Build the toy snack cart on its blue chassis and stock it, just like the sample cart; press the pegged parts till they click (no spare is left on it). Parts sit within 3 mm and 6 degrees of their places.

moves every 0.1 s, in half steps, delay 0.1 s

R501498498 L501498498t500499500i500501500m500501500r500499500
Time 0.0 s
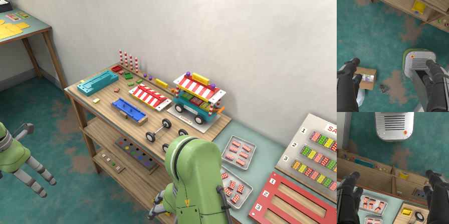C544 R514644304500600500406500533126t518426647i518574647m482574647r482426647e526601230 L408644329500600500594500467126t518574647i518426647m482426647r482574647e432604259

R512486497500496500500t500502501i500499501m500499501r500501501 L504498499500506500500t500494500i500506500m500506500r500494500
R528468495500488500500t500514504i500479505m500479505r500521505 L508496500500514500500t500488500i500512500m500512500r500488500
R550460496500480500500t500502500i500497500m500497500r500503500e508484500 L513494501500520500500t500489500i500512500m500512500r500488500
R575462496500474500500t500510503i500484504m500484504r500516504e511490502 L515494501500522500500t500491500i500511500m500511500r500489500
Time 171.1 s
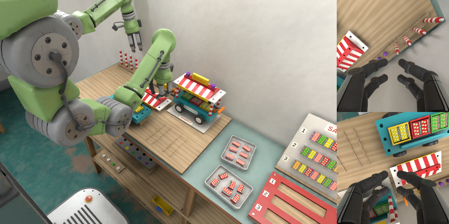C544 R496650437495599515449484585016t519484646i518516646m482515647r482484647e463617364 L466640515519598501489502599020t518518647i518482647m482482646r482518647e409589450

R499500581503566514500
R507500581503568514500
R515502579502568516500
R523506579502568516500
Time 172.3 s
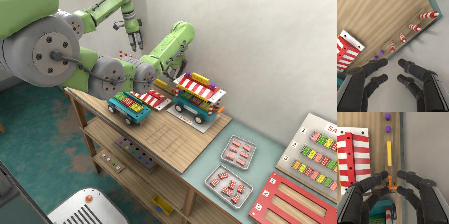C544 R512655475490596526564486575016t519484646i518516646m482515647r482484647e479600391 L467641516521598502490501600020t518518647i518482647m482482646r482518647e409589453

hold
hold
hold
R501498496 L501496496
L503496495
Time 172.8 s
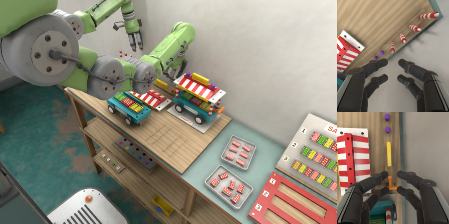C544 R512655475490596526565486575016t519484646i518516646m482515647r482484647e479600391 L466641517520598501490501600020t518518647i518482647m482482646r482518647e409589453

R501498496
hold
hold
hold
R499504496 L500504498
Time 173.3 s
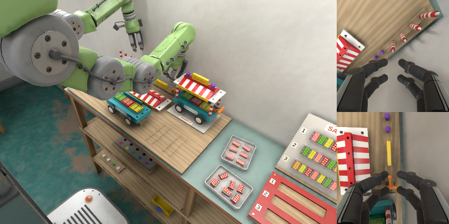C544 R512655474490596526565486575016t519484646i518516646m482515647r482484647e479600391 L467641516520598501490501600020t518518647i518482647m482482646r482518647e409589453

R499518496e501516504 L499518496e501520504
R499534496e501534504 L499534496e501540504
R500540498e501540506 L499540496e501544504
R500532498e501532506 L500530498e501532504
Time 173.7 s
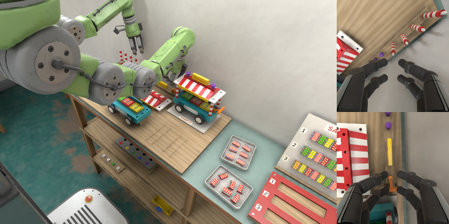C544 R512661474490596526565486575016t519484646i518516646m482515647r482484647e479604391 L467646516521598502490501600020t518518647i518482647m482482646r482518647e409594453

R499518496e501518504 L498518499e501518504
Le501502504
L499498496
hold
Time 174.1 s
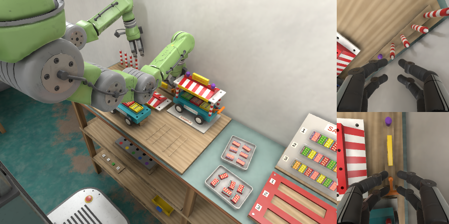C544 R512664474490596526564486575016t519484646i518516646m482515647r482484647e479609391 L467650517521598502490501600020t518518647i518482647m482482646r482518647e409599453

hold
R500502498
R498516500
R496530501500498498500
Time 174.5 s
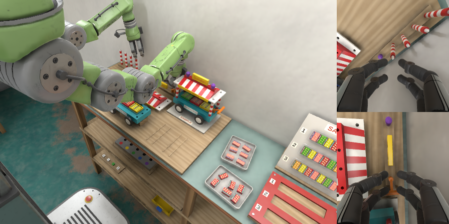C544 R512665474490596526565486575016t519484646i518516646m482515647r482484647e479609391 L467650516520598501490501600020t518518647i518482647m482482646r482518647e409599453

R496534499
R498530499
R499518496
hold
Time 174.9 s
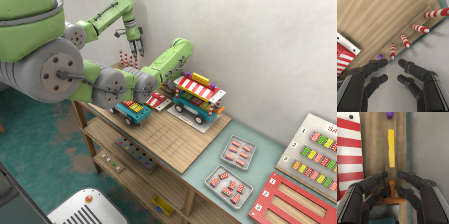C544 R512672475491596526564486576016t519484646i518516646m482515647r482484647e479609391 L467650516520598501490501600020t518518647i518482647m482482646r482518647e409599453

hold
Rt500502500i500497500m500497500r500503500
Rt500505500i500495500m500495500r500505500
Rm500494500r500505500
Rt500505500i500495500m500494500r500505500
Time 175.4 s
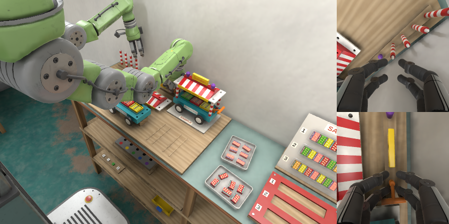C544 R512672475491596526564486576012t519486646i518514647m482513647r482486647e479609391 L467650516520598501490501600020t518518647i518482647m482482646r482518647e409599453

Rt500505500i500495500m500494500r500505500
Rt500505500i500495500m500499500r500501500
Rt500505500i500495500
Rt500501500i500498499m500494498r500505498
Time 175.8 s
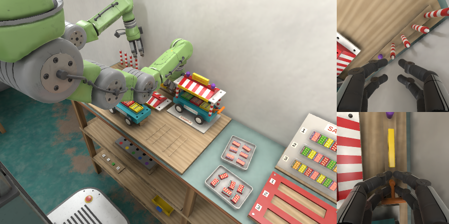C544 R512672475491596526564486576000t519493647i518508647m482510648r482489648e479609391 L467650516520598501490501600020t518518647i518482647m482482646r482518647e409599453

Rt500503498i500494497m500489496r500510496
Rt500506496i500489494m500485493r500515494
Ri500490495
Rt500501499i500497498m500493497r500507497
Ri500498499
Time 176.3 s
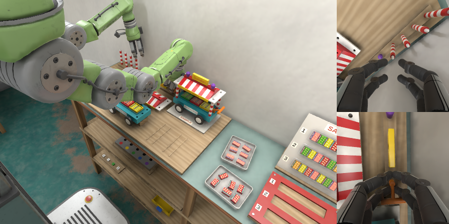C544 R512672475491596526564486576000t519493646i518506645m482509647r482490647e479609391 L467650516520598501490501600020t518518647i518482647m482482646r482518647e409599453

R499496496
R499480496
R498460500
R500446508
R498442511
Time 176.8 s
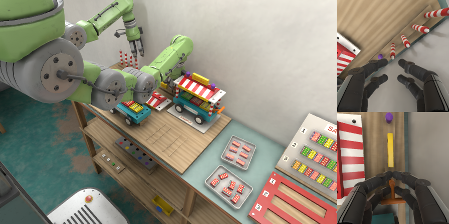C544 R512667475491596526564486576000t519493646i518506646m482509647r482489647e479609391 L467650516520598501490501600020t518518647i518482647m482482646r482518647e409599453

R482438486
R464438451
R451446425
R447456416
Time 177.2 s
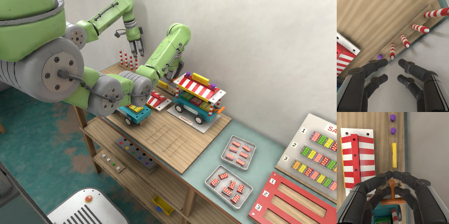C544 R508655472491596526564485576000t519493646i518506646m482509647r482489647e476611389 L467650517520598501490501600020t518518647i518482647m482482646r482518647e409599453

R446468412
R448478410
R448486410
R448492410
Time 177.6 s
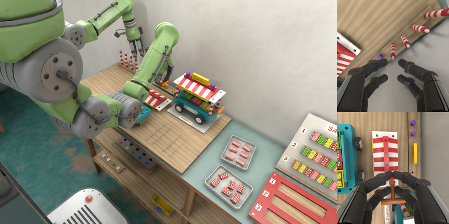C544 R496648454492596527564484575000t519493646i518506646m482509647r482489647e468621376 L467650516520598501490501600020t518518647i518482647m482482646r482518647e409599453

R449502407
R451512407
R454524410
R458534419
